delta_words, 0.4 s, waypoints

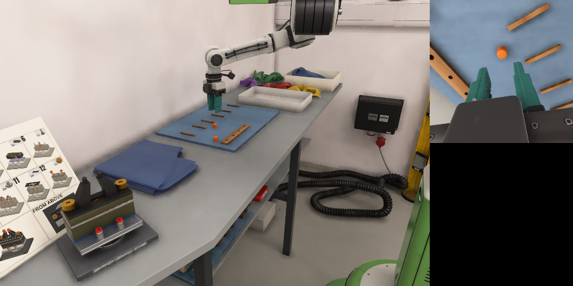R -13 444 1302, 0 100 0, -65 0 76, 33. Base. Camera 1397, -1 42 91, 100 3 0

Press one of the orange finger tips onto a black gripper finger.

R left 2 down 25 B500500500
